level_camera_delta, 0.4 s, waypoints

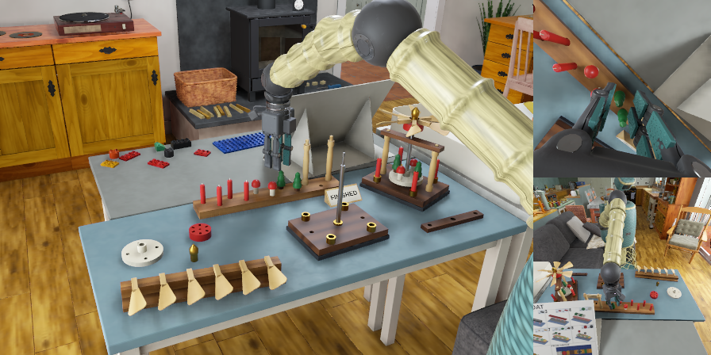R 38 599 1299, 1 100 0, 61 -1 79, 32. Base. Camera 705, 1 45 89, 100 -1 0

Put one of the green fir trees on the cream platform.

R501540499501500500500 B500500500
